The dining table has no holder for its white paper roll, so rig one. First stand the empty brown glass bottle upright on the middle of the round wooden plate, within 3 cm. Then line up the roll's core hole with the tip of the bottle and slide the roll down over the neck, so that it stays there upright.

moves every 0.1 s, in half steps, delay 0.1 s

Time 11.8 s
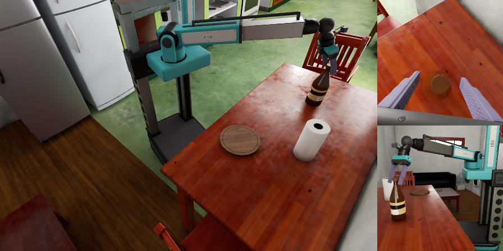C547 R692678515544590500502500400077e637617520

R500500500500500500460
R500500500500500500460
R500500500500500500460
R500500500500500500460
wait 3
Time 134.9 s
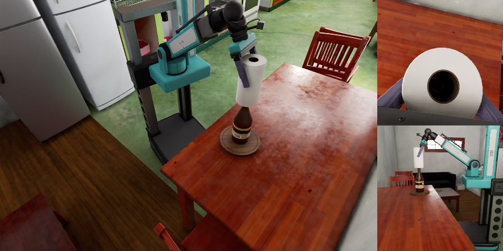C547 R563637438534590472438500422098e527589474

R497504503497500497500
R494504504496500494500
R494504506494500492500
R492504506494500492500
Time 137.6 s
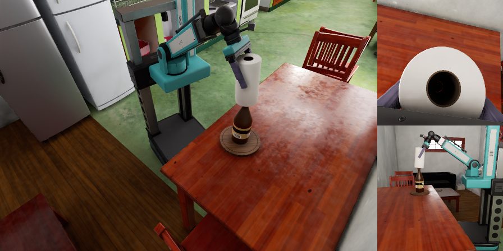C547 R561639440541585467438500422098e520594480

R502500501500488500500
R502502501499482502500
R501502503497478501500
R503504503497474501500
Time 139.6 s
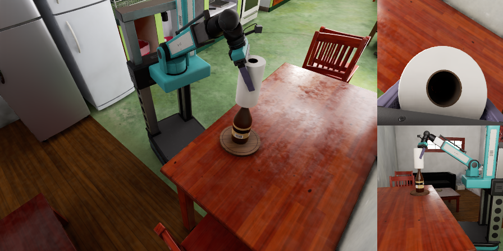C547 R564641439542590487472499404098e523592467

R499522497
R501528498
R501532498
R501532498
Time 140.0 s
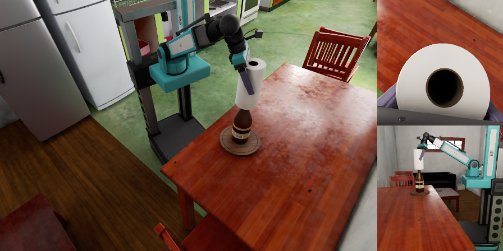C547 R564645439542590487472500404099e524595466

R500528500
R500520500
R500516500
hold
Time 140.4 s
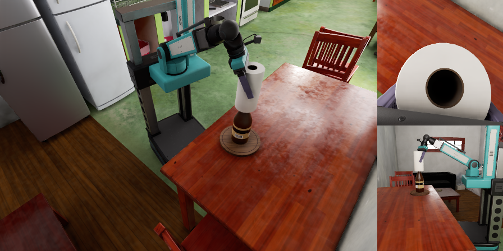C547 R564651439542590487472499404099e523600467

hold
hold
R501502498502500501529
hold
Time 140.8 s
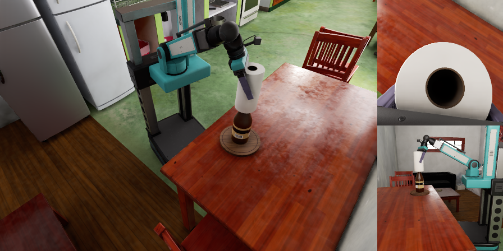C547 R564652439542590487472499404099e523601467

hold
hold
hold
hold
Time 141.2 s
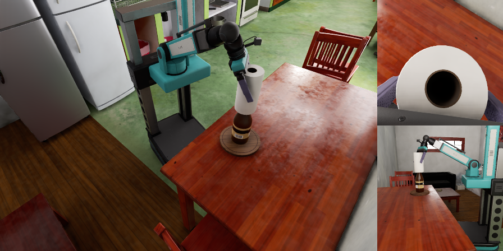C547 R564652439542590488472500404128e524601466

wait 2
R497490501
R493480502
R489464502
R485448506
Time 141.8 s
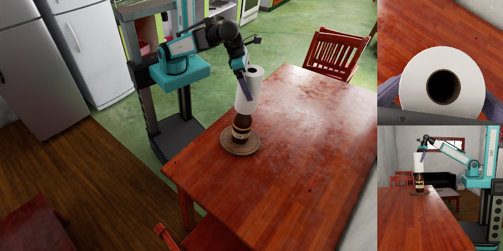C547 R563650439541590488472500404128e523599467

R480428508
R476416509
R474412508
R475414506
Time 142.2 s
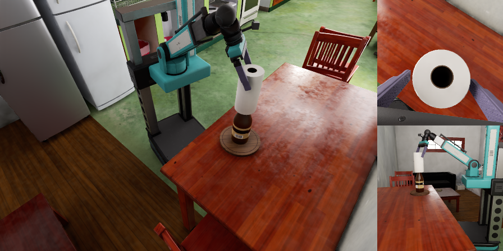C547 R560638440542590488472500404128e520586467

R477424505
R482438504
R488458504
R493474502
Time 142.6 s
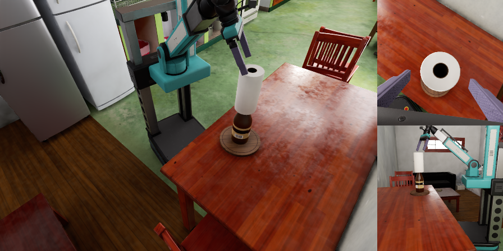C547 R554619442542590488472500404128e516572468

R497488501
hold
hold
hold
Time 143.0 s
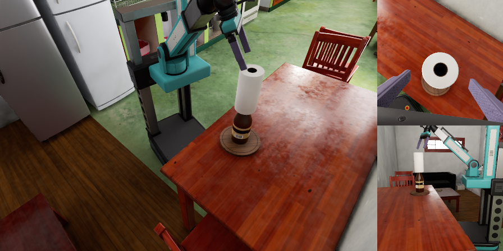C547 R553615442542590488472500404128e516569468

hold
hold
hold
hold
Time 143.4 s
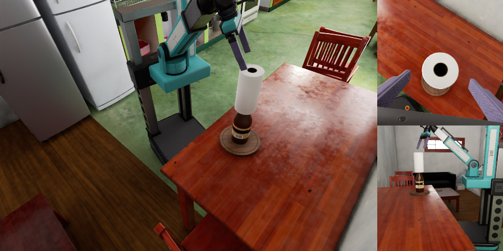C547 R553616442542590488472500404128e516569468

hold
hold
hold
hold
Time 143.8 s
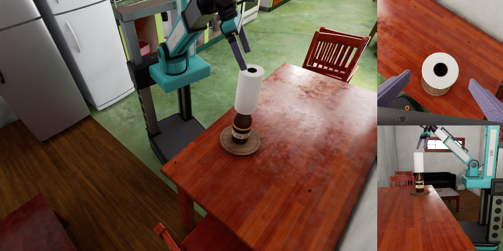C547 R553616442542590488472500404128e516569468

done
